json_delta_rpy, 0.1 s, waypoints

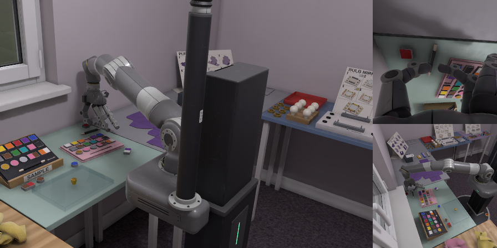R 739 -253 37, -8 11 -99, -100 -4 8, 14, tips 0 -20 158, 30 121 160, 0 17 160, -30 121 161. Base. Camera -504 877 756, 50 -78 -39, -83 -56 7

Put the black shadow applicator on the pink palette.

{"arm": {"position": {"x": 1.5, "y": 3.0, "z": -0.1}, "rotation": {"roll": 2.2, "pitch": 0.1, "yaw": -4.6}, "thumb": {"thumb_x": 0.0, "thumb_y": 0.5, "thumb_z": 0.2}, "index": {"index_x": 0.0, "index_y": 3.4, "index_z": -3.6}, "middle": {"middle_x": 0.0, "middle_y": 0.9, "middle_z": 0.9}, "ring": {"ring_x": 0.0, "ring_y": 3.3, "ring_z": -2.7}}, "base": {"forward": -0.5, "left": 0.0, "turn_left": 0.0}}
